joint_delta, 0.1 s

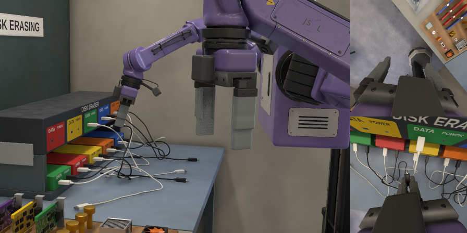R joints 135 47 32 103 -55 -59 42, 559 -278 1030, 26 7 -96, 22 -98 -1, 11. L joints 104 118 106 121 -10 -160 104, 256 523 1161, 0 0 -100, 48 -88 0, 94. Torso joints 817. Base. Camera 281 1201 1292, 7 -99 -16, -100 -7 2

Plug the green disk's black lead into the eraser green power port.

R492484465419520492582489 L499500501499501500500500 B500500500
